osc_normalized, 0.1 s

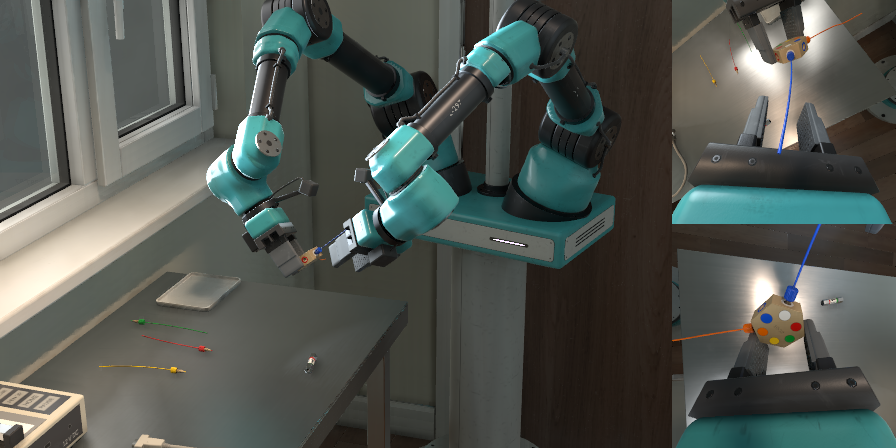R 711 -7 897, -1 64 -77, 87 39 31, 45. L 722 113 941, 1 -77 -64, -87 31 -38, 38. Camera 2128 1088 1611, -77 -55 -34, -57 82 -2

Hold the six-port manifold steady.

[0.000, 0.000, 0.000, 0.000, 0.000, 0.000, 0.26, -0.027, -0.079, -0.003, 0.000, 0.000, 0.000, 0.19]
